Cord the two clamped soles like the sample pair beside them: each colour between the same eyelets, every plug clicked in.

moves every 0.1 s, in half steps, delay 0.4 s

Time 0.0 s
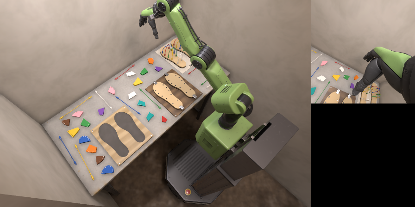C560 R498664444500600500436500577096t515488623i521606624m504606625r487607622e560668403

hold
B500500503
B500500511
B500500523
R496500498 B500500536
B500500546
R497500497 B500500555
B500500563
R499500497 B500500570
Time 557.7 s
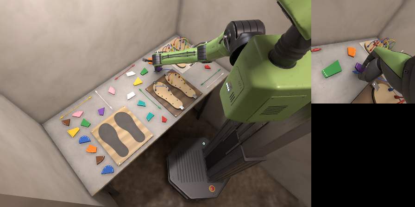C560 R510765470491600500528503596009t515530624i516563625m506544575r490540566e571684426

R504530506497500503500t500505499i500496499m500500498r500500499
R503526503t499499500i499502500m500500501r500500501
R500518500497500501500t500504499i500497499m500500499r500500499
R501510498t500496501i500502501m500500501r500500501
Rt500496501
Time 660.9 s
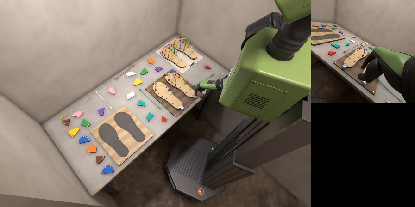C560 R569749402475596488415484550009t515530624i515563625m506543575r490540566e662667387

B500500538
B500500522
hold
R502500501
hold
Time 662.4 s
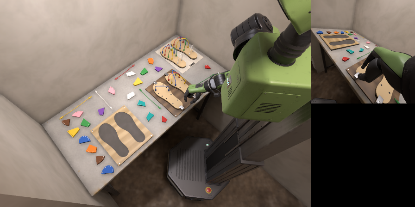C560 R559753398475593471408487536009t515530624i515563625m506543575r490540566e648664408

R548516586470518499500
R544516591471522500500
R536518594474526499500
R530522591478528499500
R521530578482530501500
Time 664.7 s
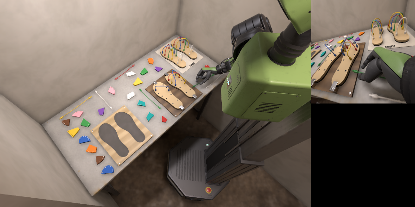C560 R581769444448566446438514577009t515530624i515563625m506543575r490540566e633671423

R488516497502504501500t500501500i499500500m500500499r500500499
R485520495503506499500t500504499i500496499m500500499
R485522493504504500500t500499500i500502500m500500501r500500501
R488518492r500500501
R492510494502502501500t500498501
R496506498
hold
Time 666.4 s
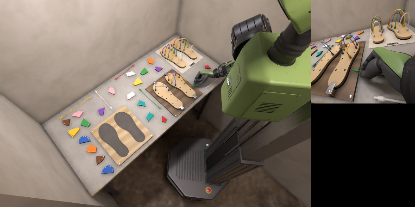C560 R577774442445567450441511580000t515539625i516556626m506544574r490540566e629676419

Rt500505498i501494498
Rt501511496i502489496m500500498r500500498
Rm500500497r500500497
Rt500514496i501491497m500500497
Rm500500497r500500497
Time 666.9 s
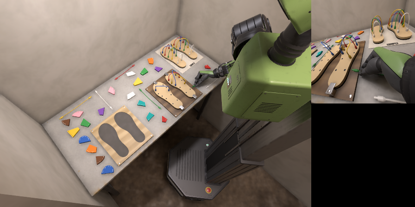C560 R577774442445567450441511580000t515540626i517552626m506544574r490540566e629676419

Rm500500497r500500497
R502500501m500500497
R505500503m500500497r500501498
R507500503t501511497i501493498m500500499
Rt501503499i500501500m500500502r500500502
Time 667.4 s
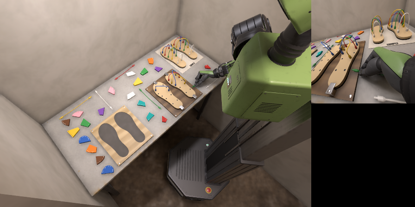C560 R577774442445567450441511580000t514540626i517550625m506544570r490540562e629676419

Rt501494499i499509500m500500506r500499505
Rt501491498i499512500m500500506r500499506
Rt500490498i498513499
Rt500494499
Rt500498500i500503500
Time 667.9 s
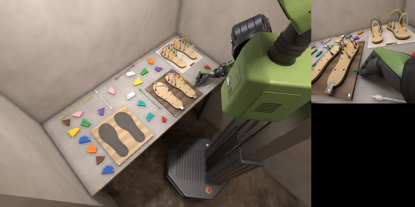C560 R578774443445567450441511580000t515540626i517552626m506543570r490540562e629676419

Ri500500501
hold
hold
Ri500499500
hold
hold
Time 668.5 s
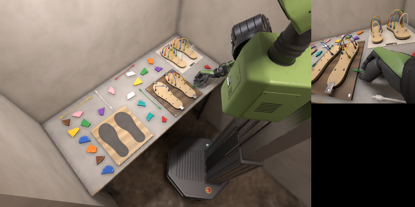C560 R578774443445567450441511580008t515531624i516563625m506544574r490540566e629676419

R496496498501498498500
R493494497503496499500
R493498497503496499500
R494504495503498499500
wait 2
R498502499
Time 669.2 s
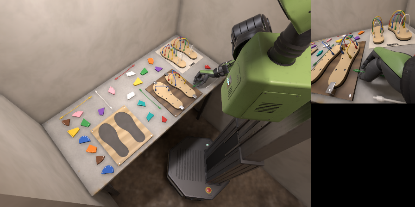C560 R577774442447568450440511579007t515531624i516562626m506544574r490540566e630675419

Rt500505500i501494500
R500500500500500500500
Ri501494500
Rt500504500i500494500
Rt500504500i500494500
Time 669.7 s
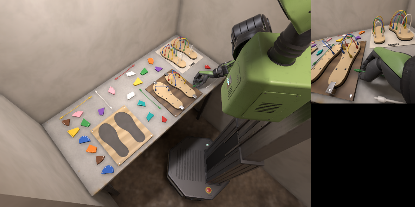C560 R577774441447569451440510579006t515532624i516562626m506544574r490540566e630676419

Rt499504500
Rt500505500i501497499
Rt500504499i501494499
Rt500508497i501491497m500500498r500500498
Rt500509497i501490497m500500497r500500497
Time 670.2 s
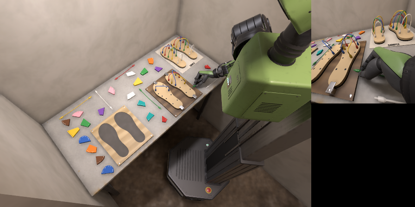C560 R577774442447569450440510579000t515537625i516553626m506544574r490540566e630676419

Rm500500497
Rm500500497r500500497
Rm500500497r500500497
Rm500500497
Rm500500497r500501497
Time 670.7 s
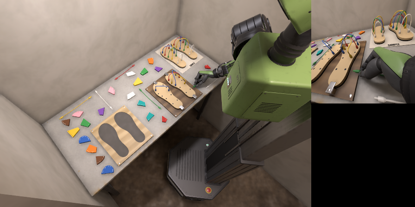C560 R577774442447569451440510579000t515537625i517552626m506544571r490540564e630676419

hold
Rt500506498i501496499m500500501r500500501
Rt500500499i500504500m500500505r500499505
Rt500497499i499509500m500500506r500499506
Rt500496499i499510499m500500505r500500505
Ri499509498m500500503
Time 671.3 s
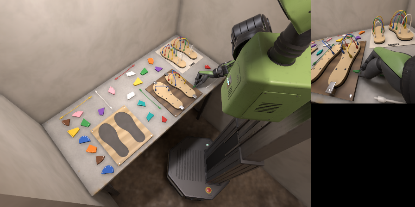C560 R577774442447569451440510579000t515536625i517551626m506544567r490541560e630676419

Rt500498500i499504499
Ri500501501
Ri500500501
hold
hold
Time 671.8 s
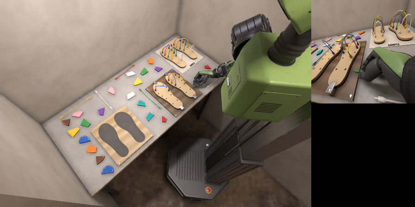C560 R577774442447569451440510579005t515533624i516561624m506544574r490540566e630676419

R499502497
R499504497t500504500i500496500
Ri500495500
Rt500504500i500495500
Rt500504500i501495500
Rt500504500i501495500
R500500500500500500500t500504500i501495500
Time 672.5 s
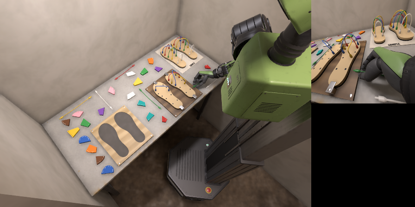C560 R577775441447569451440510579003t515534624i516560626m506544574r490540566e629676419

Rt500505500i500498500
Rt500503499i500496499
Rt500509497i501491497m500500498r500500498
Rt500508498m500500497r500500497
Rm500500497
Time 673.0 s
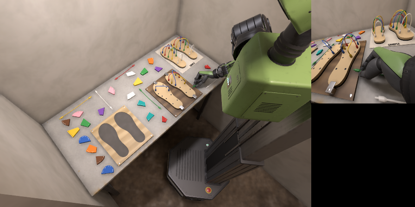C560 R577775441447569451440510579000t515537625i517554626m506544574r490540566e629676419

Rt500509498i501493498m500500497r500500497
Rt500510498i501492498m500500497r500500497
Rt500510497m500500497
Rr500501498
Ri502490497
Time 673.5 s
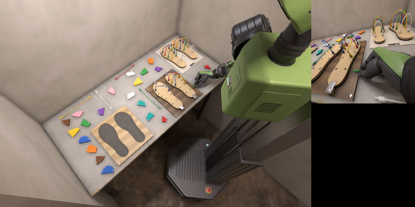C560 R577775441447569451440510579000t515537625i517552626m506544571r490540564e629676419

Rm500500499
hold
Rr500500499
hold
hold
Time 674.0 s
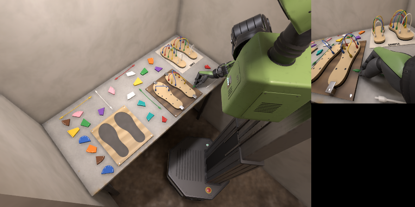C560 R577775441447569451440510579000t515538625i517553626m506544568r490541560e629676419

hold
hold
hold
hold
hold
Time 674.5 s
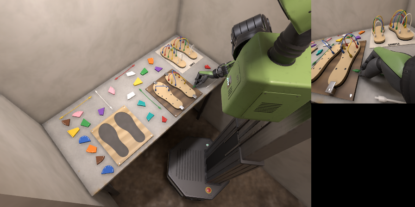C560 R577775441447569451440510579000t515538625i517552626m506544567r490541559e629676419

hold
hold
hold
Rr500500501
hold
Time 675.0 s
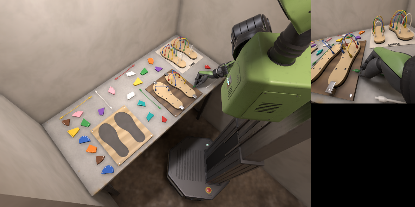C560 R577775441447569451440510579000t515538625i517552626m506544567r490541559e629676419

hold
R500494500
R499484502497498501500
R503464508494494499500
R505444513491488500500
R506420516484482501500
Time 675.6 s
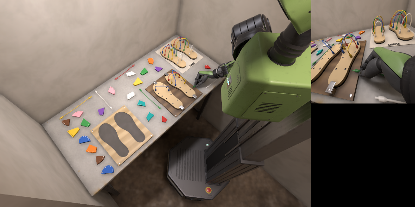C560 R577775441447569451440510579000t515538625i517552626m506544567r490541560e629676419

R505404513478478501500t501511497i501491497
R499402506474476503500t501512497i501490497m500500499r500501499
R488408501474474508500r500501498
R467426505486474507500m500501498
R440448512502474505500i502489496m500500499
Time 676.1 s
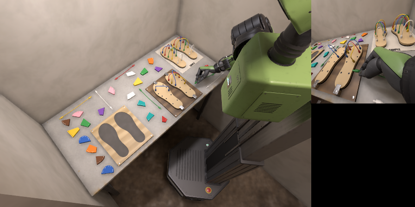C560 R578760444452564439432517571000t515538625i517552626m506544567r490541560e635661431

R418468515515476505500
R409480515526480505500t501509497i502490497
R406488512532482506500t501507497i501491497m500500501r500500501
R410488505534484507500r500499501
R415490498534486507500
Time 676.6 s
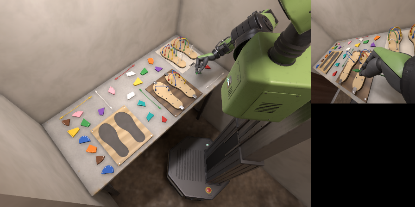C560 R569741445466555424417520551000t515539625i516553626m506544566r490542558e628648446

R419490493534488507500t501509498m500500501r500499501
R424492487537488506500
R431492483537490506500
R439492480536492508500
R444492478536492508500
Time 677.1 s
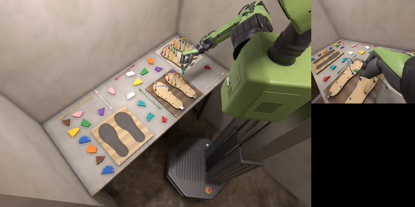C560 R546738447474574438409502541000t515538625i517552626m506544567r490541559e620645452

R449492476537494506500
R453494478538494504500
R457494478538494504500
R462492478538494504500
R465490480537496502500
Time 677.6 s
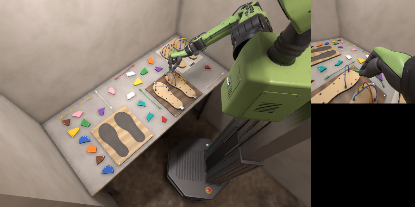C560 R529736444473589464406484531000t514539625i516553626m506544567r490541560e618649451

R469492481538494500500
R470492484538492498500
R469492486537492497500
R469490490536492494500
R469490490536490493500
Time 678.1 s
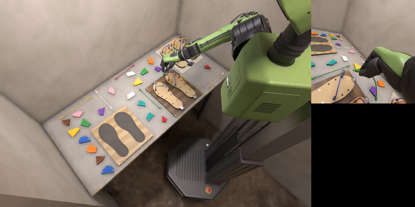C560 R519735439472596495405474518000t514539625i516553626m506544567r490541560e618660444

R468490492536488493500
R469490495535486492500
R469490496534486489500
R468488498534484489500
R466488502534482489500
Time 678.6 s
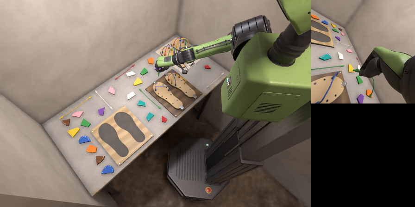C560 R511732437476594525403475501000t514539625i516553626m506544567r490541560e615673434

R465486504532482488500
R468488503527486488500
R474490503521488492500
R483492503516490494500
R490494502511494496500
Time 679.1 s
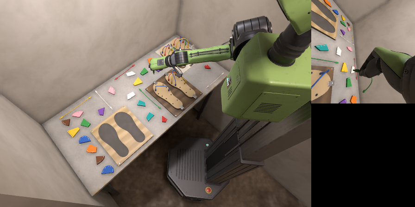C560 R502729438479584550403487481000t514539625i516553626m506544567r490541560e607683426

hold
hold
R500500500
hold
B500500506
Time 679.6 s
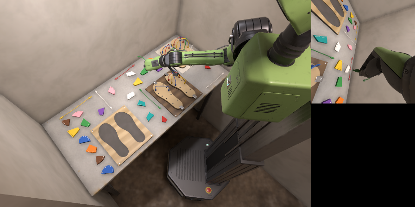C560 R497726439479577560404497471000t514539625i516553626m506544567r490541560e602686423

B500500521
R498500499 B500500540
R497500497 B500500554
R495500496 B500500558
B500500552
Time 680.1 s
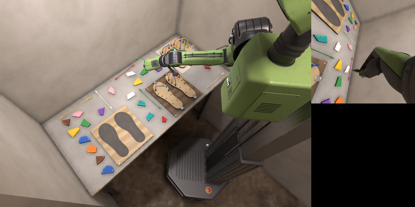C560 R496727438478577560405497470000t514539625i516553626m506544567r490541560e601686423

B500500538
B500500519
R504500502 B494500504
R503500503 B481500498
R505498503 B465500498
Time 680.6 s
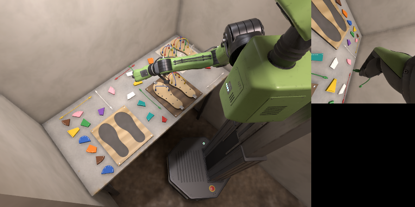C560 R478727417468577555412497453000t514539625i516553626m506544567r490541560e584686421

B453500499
B445500499
B442500499
B444500500
B452500500
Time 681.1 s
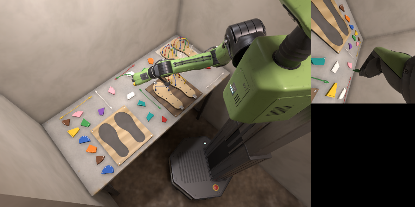C560 R486727416467577555413497452000t514539625i516553626m506544567r490541560e596686423

B464500500
B478500500
B492500503
B500500515
B502500532
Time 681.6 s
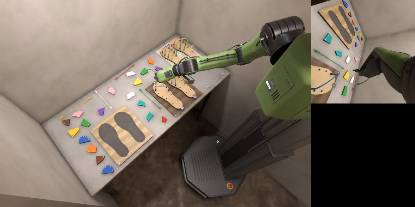C560 R516726420467577555413496452000t514539625i516553626m506544567r490541560e624686426

R495500496 B501500550
B500500560
B499500564
B499500561
B500500552
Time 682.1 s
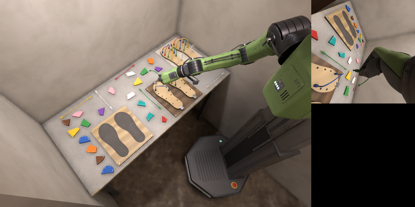C560 R514727412464577552416497446000t514539625i516553626m506544567r490541560e618686424

B500500537
B500500517
R504500502
R505500504
hold
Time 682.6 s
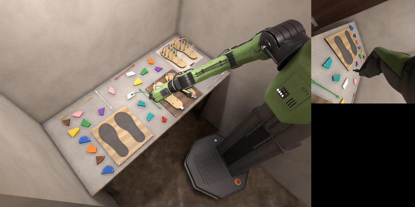C560 R501726383453577544429497430000t514539625i516553626m506544567r490541560e602686418

hold
hold
hold
hold
hold
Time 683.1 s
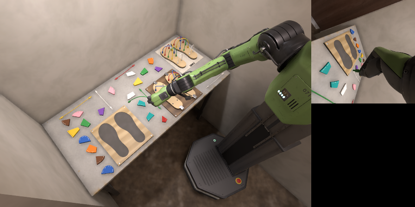C560 R501726382452577543430497429000t514539625i516553626m506544567r490541560e602686418

hold
R500504500
R500514500e500516500
R501532498e500534500
R501544498e501546498
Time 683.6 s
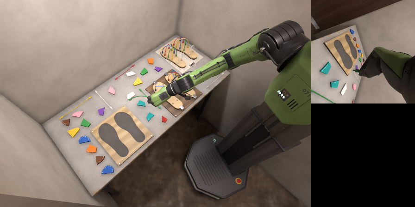C560 R501727382453577543430497429000t514539625i516553626m506544567r490541560e602686419

R500552500e502548496
R500556500e502548496
R501552498e502546496
R501538498e499544502
R500522500e497532505
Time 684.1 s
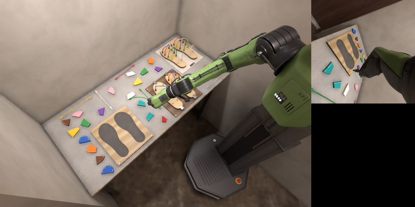C560 R501734382453577543430497429000t514539625i516553626m506544567r490541560e602695418

R500508500
hold
hold
hold
hold
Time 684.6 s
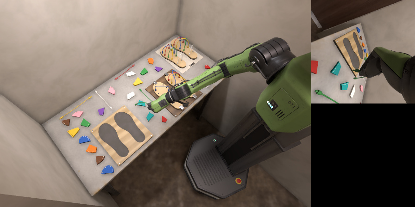C560 R501744382452577543430496429000t514539625i516553626m506544567r490541560e601704419

hold
hold
hold
hold
hold
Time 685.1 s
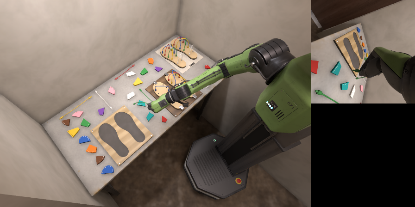C560 R501744382453577543430497429000t514539625i516553626m506544567r490541560e602704419

hold
R502504505500494504500
R505506513500486509500
R509510524500476513500
R513510528501470518500
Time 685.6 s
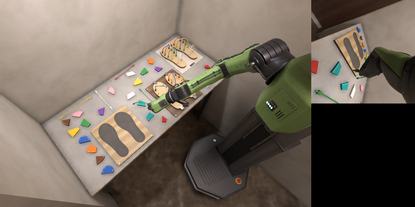C560 R501744382453577543430497429000t514539625i516553626m506544567r490541560e602704419

R521512530500466515500
R529512529500464513500
R535512529500462509500
R539512531501462507500
R541512535502462505500
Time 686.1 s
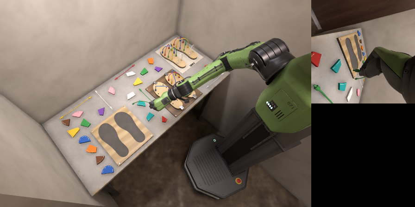C560 R503746387437571533445490417000t514539625i516553626m506544567r490541560e605694431

R546512539501462503500
R548510544502462501500
R549510551503462499500
R552506559503462499500
R554504569503464497500
